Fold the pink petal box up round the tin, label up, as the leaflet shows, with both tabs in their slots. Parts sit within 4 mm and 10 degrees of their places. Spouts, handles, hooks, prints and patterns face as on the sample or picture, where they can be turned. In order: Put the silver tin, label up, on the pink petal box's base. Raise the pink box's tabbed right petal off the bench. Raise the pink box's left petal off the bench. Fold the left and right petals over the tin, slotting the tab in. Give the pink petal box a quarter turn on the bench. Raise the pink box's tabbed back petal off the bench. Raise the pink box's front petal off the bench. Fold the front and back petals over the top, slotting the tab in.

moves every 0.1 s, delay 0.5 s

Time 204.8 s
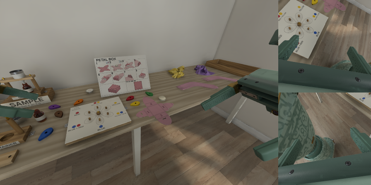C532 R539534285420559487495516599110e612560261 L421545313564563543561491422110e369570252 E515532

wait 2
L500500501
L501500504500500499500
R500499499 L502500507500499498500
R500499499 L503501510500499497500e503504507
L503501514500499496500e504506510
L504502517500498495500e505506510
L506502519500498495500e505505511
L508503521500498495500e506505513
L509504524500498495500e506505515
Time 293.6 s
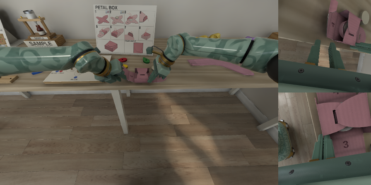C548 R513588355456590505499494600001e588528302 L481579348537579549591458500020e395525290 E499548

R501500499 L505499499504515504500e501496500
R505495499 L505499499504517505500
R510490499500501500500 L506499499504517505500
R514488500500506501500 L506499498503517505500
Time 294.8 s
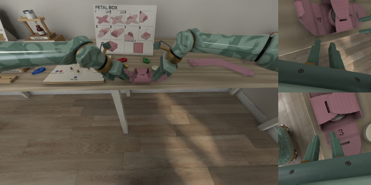C548 R519584356455589510514496599023e594525299 L485578348547580537584472453020e397523291 E499548

R507499505498519502500 L505500499504518505500
R507499505498519502500 L505500498504518505500
R507498505498518502500 L504499498504517505500
R508499505498518502500 L504499498504517505500
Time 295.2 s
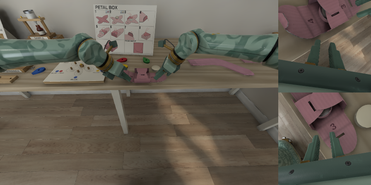C548 R522583359457588520540499592023e597524297 L488579347550582529571481432020e399523292 E499548

R508499505498519502500 L504499499504517504500
R508499505498519502500 L504500499504518504500
R508498505498519502500 L504499499504518505500
R508499505498519502500 L505499499504517505500
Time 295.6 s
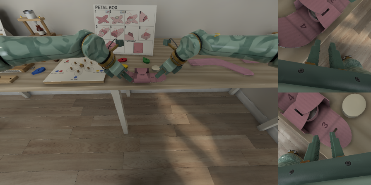C548 R525583361461587530564503576023e600523295 L490579347550584521551490415020e403523294 E499548

R508499504498518502500 L504500500504516505500
R508499504498519502500 L500506506503514504500
R508499505498519502500 L497510513502511503500
R507499505498518502500 L497512514502506502500
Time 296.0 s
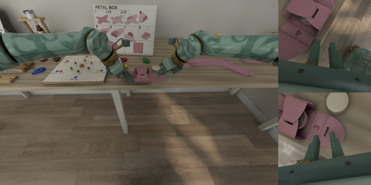C548 R529583364467587537583507556023e600521295 L491579347549586513528498404020e406523296 E499548

R508499504499518502500e496495501 L497509512
R506499502499514502500e496495501 L497505506
R504499501499510501500 L498501502
hold
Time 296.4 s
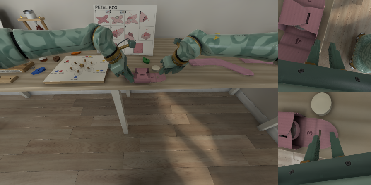C548 R532582366476587543595512530023e600520295 L492580348545589506505505400020e411523298 E499548

R501499500
R500499500500500500500
R500499499
R500500499500500500510 L501500499
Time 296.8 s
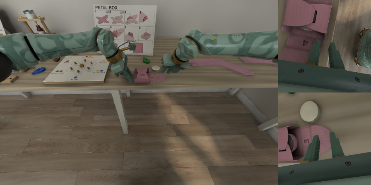C548 R536582368484587547599515506023e598518295 L491584353544590505499506400020e415526300 E499548

L505503500
L508507501500499500500
L509508501
L508507500
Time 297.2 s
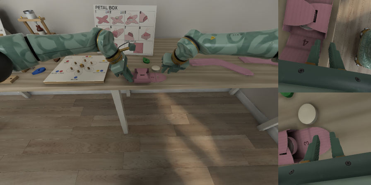C548 R536582369486587547599516501023e598518296 L491584353544590505499506400020e415526300 E499548

L507505500501500500500
L506503500
hold
L501500499
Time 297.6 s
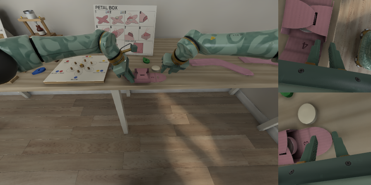C548 R536583369486587547599515501033e598518296 L494586353544590506500506400020e416527301 E499548

hold
hold
L500499499500500500480
hold
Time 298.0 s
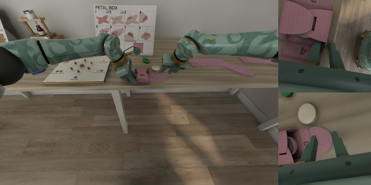C548 R536583369486587547599515501033e598518296 L496588354544590506500507400020e419528301 E499548

hold
hold
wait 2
R500505500499499504500 L500495500
R500511501498499507500 L500491500
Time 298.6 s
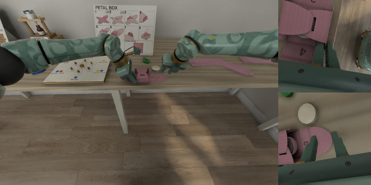C548 R536583369486587547599515501033e598518296 L496588354544590506500507400001e419528301 E499548

R500512502498500506500 L500491500
R498509502498500504500 L500494499
R496506500 L499496499
R495504500
R494501500
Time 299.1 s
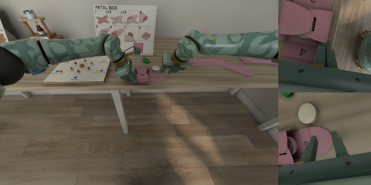C548 R536583369484587546598517502033e598519296 L496588354544590506500507400001e419528302 E499548

R495499499
R497497499
R498493499
R497487499
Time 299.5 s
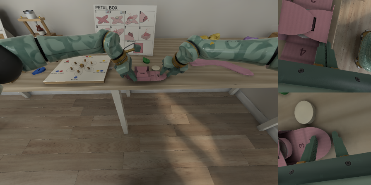C548 R535588369478587543597524501033e599524296 L496585354544590506500507400001e419527301 E499548

R496482499
R493480498500499500500 L502500499
R491483498500499499500 L502501499
R488492498500499497500 L502503499
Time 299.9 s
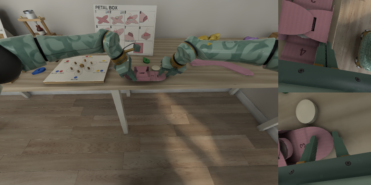C548 R534588369478587543597524501034e598524297 L496585354543590506500507400001e419527301 E499548

R487502498500500495500 L502504500
R487509497498500493500 L501505500
R487511497496499490500 L501505499
R487512496495499489500
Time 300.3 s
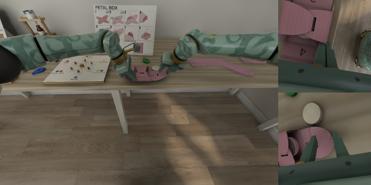C548 R533582370478587544597523501035e597521296 L496585354543590506500507400001e419527301 E499548

R489513497496500489500
R492515498497500490500
R495515498497500492500
R497508499498500495500
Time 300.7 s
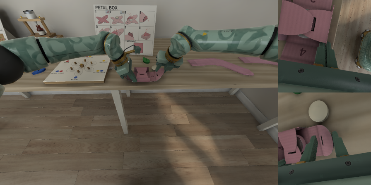C548 R528582369485589543599516502034e591518299 L496587354543590506500507400001e419528301 E499548

R499502499
hold
hold
R500501499500500500467
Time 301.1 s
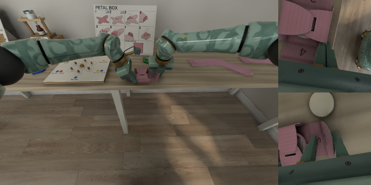C548 R524588368499593537600501502034e579518303 L496588354544590506500507400001e419528301 E499548

hold
R501501499500500500500
R499500499
hold
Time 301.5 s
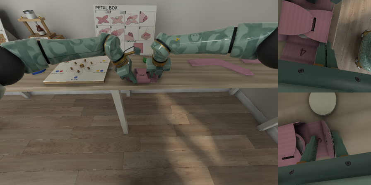C548 R523590368503593536600496502033e575518304 L496588354543590506500507400001e419528302 E499548

hold
R499501499500500499500
R499501499500500495500
R499501499500500494500
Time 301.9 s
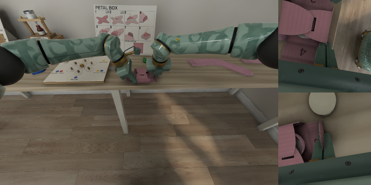C548 R523590368503593536600496502001e576518304 L496588354543590506500507400001e419528302 E499548

R499500499
R499496499500499503500
R498491499500499508500
R496488499500500511500
R493486499500500512500
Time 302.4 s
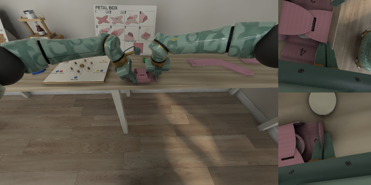C548 R523590368508593536600491502001e574518304 L496588354543590506500507400001e419528302 E499548

R492487499500500512500
R491490499500500512500
R492493499500500511500
R493495499500500509500
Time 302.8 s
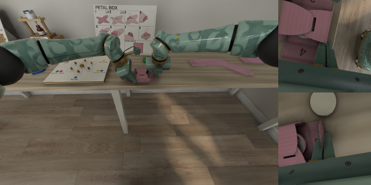C548 R523587368503593536600496502001e575517304 L496588353543590506500507400001e419528301 E499548

R496498499500500506500
hold
hold
R500500500500500501515
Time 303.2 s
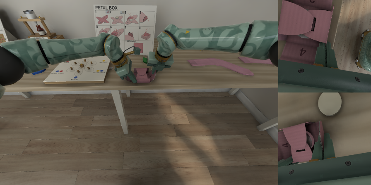C548 R520583368487592536599513502001e581518302 L496588354543590506500507400001e419528301 E499548

R501500500500500502500
R503500499500500503500
R505500497501500505500
R508501494502501508500e522504492
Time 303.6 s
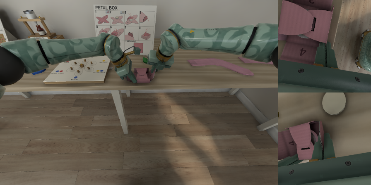C548 R518582368481591536598520502001e584520302 L496588354543590506500507400001e419528301 E499548

R510501492503501510500
R509500487505501510500
R506499482505502507500
R504498477504502505500
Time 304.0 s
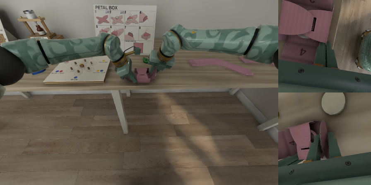C548 R519583368477591535597523502016e586521302 L496588354544590506500507400001e419528301 E499548

R502498475503501503500
R504498478502501500500
R507498483502501498500
R514496491503501495500
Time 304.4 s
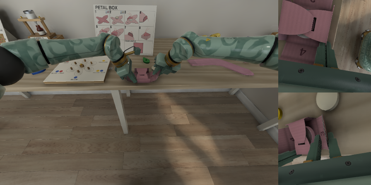C548 R523583363466585541593536502016e596523297 L496588354544590506500507400001e419528301 E499548

R518494497504501492500
R513495499503501494500
hold
R500500500 L500500500
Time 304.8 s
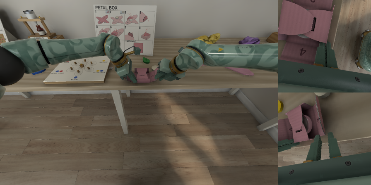C548 R524583354465582545592539502016e604524292 L496588354544590506500507400001e419528301 E499548

hold
R501500500
R505502504
R510504509
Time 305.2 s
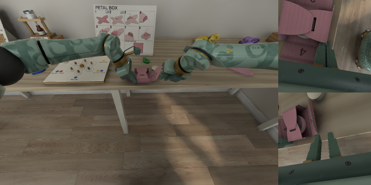C548 R530581353472582550595531502016e607521290 L496588354544590506500507400001e419528302 E499548

R507503515
R501500518
R489496512500500504500e492500506
R479493504500500508500
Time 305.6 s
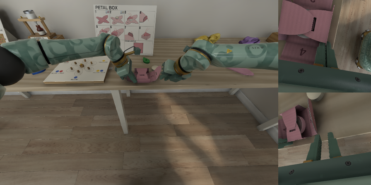C548 R530581353472582549595531502016e607521290 L496588354544590506500507400001e419529302 E499548

R477494500500500510500
R479497499500500512500
R483499499500500513500
R487501499500500513500
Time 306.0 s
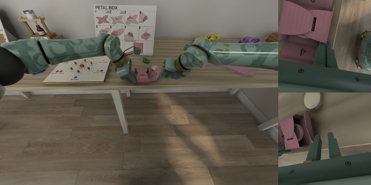C548 R532582360471582549595532502016e607523291 L496588354544590506500507400001e419529301 E499548

R489502499500500512500
R490503499500500511500
R492502499500500507500
R494502499
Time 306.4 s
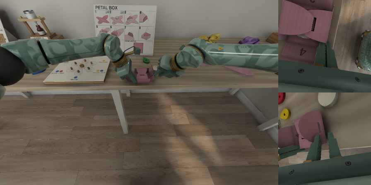C548 R522581360459577549589546502016e605525293 L496588354544590506500507400001e419529302 E499548

R495501499
R495501499
R496501499
R496500499
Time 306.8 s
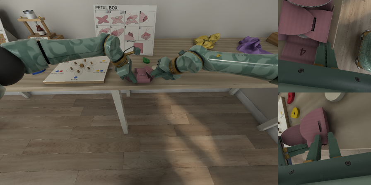C548 R518582360446569549580561501016e606532292 L496588354544590506500507400001e419529301 E499548

R497500499
hold
R499501499
hold
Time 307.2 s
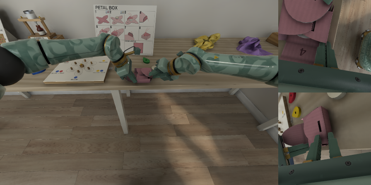C548 R516582360446568549579561502016e606533293 L496588354544590506500507400001e419529302 E499548

hold
hold
R499500500
hold
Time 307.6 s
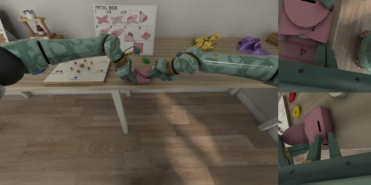C548 R515582360446568549579561502016e605533293 L496588354544590506500507400001e419529302 E499548

R499500500
R499501499
R499502499
R499503500
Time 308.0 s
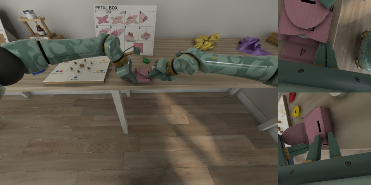C548 R515583360446568549579561502016e605533293 L496588354544590506500507400001e419529302 E499548

R500502500
R501502500500500500500
hold
hold
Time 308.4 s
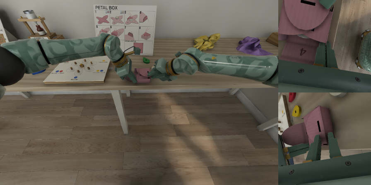C548 R514583360446568549579561502016e605534293 L496588354544590506500507400001e419529302 E499548

hold
L500499499500500500523
hold
R500501500
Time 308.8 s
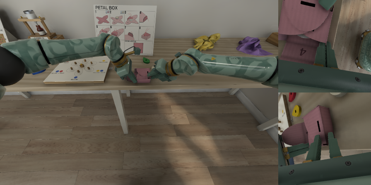C548 R514583360445568549579562502017e605534293 L496588354544590506500507400001e419529302 E499548

hold
hold
hold
L495496500
L490493499500499500500
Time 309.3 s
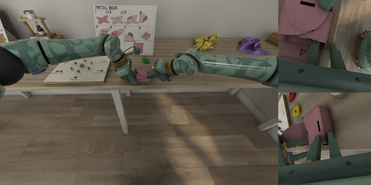C548 R514583360445568549579562502017e605534293 L496588354544590506500507400024e419529302 E499548

L486489497500495498500
L486488496499490497500e480490492
L490490496498486496500
L495493495498483495500
L497495495499483495500
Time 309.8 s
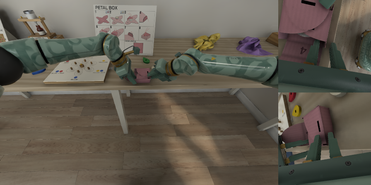C548 R514583360445568549579562502017e604534293 L495587354544590506501507400024e418528301 E499548

L497495495499483495500
L497495495498483495500
L497495495498483495500
L497496495498482495500
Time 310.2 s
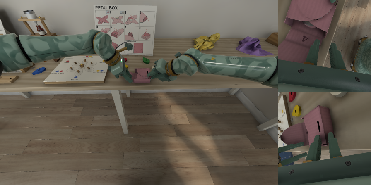C548 R514583360445568549579562502017e604534294 L490583352546588512517505402024e411525299 E499548

L497496495498482495500
L496496495498483495500
L496495495498483495500
L494497497498482495500
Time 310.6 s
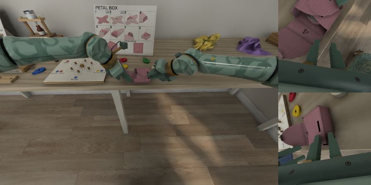C548 R514583360445568549579562502017e604534293 L489581350549584522542500409024e405524296 E499548

L493499499498482495500
L491501501498483495500
L490502502498483495500
L489502502498482495500
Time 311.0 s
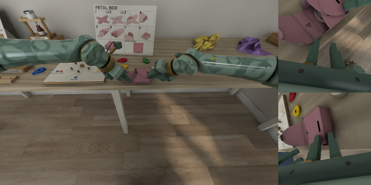C548 R514583360445568549579562502017e604534293 L487580348548582533563494423024e400522293 E499548

L488502502498482495500e496500497
L489502502498483495500
L489502503498483496500
L489502502498483496500
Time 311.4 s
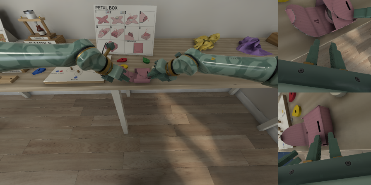C548 R514583360445568549579562502017e605534293 L484580348544579542580487442024e397522291 E499548

L488503502499483495500
L488503502499483495500
L490502502498483496500
L492501501498487497500
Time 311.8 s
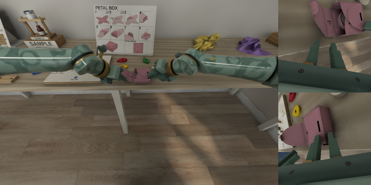C548 R514583360445568549579562502017e604534294 L479581349537578550591479465024e395523290 E499548

L495501500499492498500
L497501500500496499500
L499500500
L500500500500500500500
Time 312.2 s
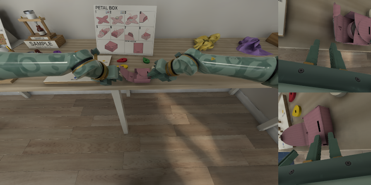C548 R514583360445568549579562502017e605534294 L474582350529577557595472489024e394526289 E499548

hold
L500500500
L498501504
L497502510
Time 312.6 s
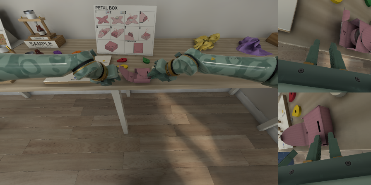C548 R514583360445568549579562502017e604534294 L473582350525577559595469500024e393526289 E499548

L497501519e505499504
L501499523500500499500
L514494517500500496500
L527491507500500492500
L530493501501500489500
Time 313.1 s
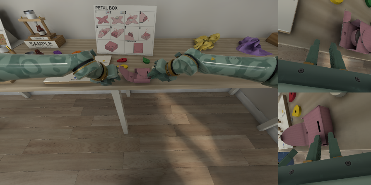C548 R514583360445568549579562502017e604534294 L472583352525577559595469500024e393527289 E499548

L527496499501500488500
L523498499500500488500
L520499500500500488500
L517501500501500488500
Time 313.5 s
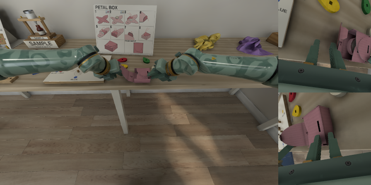C548 R514583360445568549579562502017e605534293 L476581359528576559594465500024e397527291 E499548

L514502499501500488500e499514499
L511501499500500492500e501508500
L508500499
L506501499
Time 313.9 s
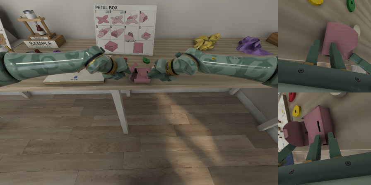C548 R514583360445568549579562502017e605534293 L487580359540570559586450501024e400532294 E499548

L504501500
L503501500
L503501500
hold
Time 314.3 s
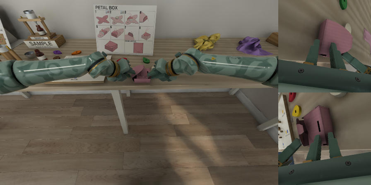C548 R514583360445568549579562502017e605534293 L492580359550564559579438501024e400537294 E499548

L502501500
hold
hold
hold
